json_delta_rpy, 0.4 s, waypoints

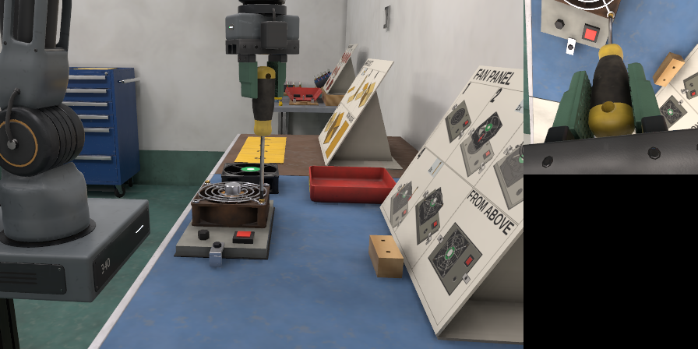R 442 -47 233, 1 -2 -100, 86 50 0, 31. Base. Camera 503 -768 288, -8 97 -25, 100 9 1

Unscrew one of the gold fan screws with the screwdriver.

{"arm": {"position": {"x": -0.3, "y": 0.1, "z": 4.3}, "rotation": {"roll": 0.0, "pitch": 0.0, "yaw": -0.5}, "grip": 0.23}}
